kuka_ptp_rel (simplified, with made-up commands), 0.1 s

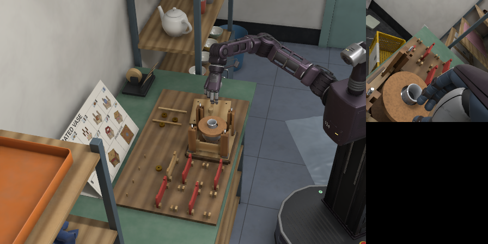R joints 124 60 -107 80 123 -73 -31, 522 -275 222, 0 0 -100, 64 77 0, 14, tips 12 26 104, 19 52 106, 5 52 105, -8 34 56, -18 33 50. Torso joints 545. Base. Camera 1174 1102 1468, -25 -70 -67, -93 37 -4

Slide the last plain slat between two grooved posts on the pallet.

PTP_REL {A1 -0.16, A2 -0.09, A3 0.02, A4 -0.24, A5 0.05, A6 0.00, A7 -0.16}
GRIP(13.8)
SET_base({forward 2.2, left -0.6, turn_left -0.18})
